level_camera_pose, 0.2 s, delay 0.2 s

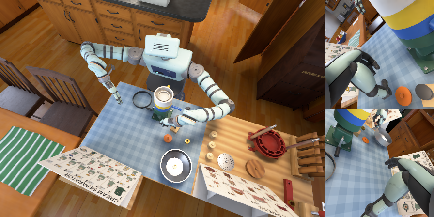R -266 770 494, 0 100 0, 57 0 -82, 81, tips 13 -30 90, 18 108 91, 3 109 93. L 56 819 317, 0 100 1, 99 0 -11, 18, tips 14 -17 91, 14 -60 91, 5 -37 63. Base. Camera 970, 3 88 47, 100 -3 0
R433692373500600500557500418081t500500500i500500500m500500500 L514705329500600501599500489018t500500500i500500500m500500500 B500500500

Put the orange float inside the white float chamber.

R434692373500600500557500418080i500500501 L516725320500600500599500485017t500498500m500500499
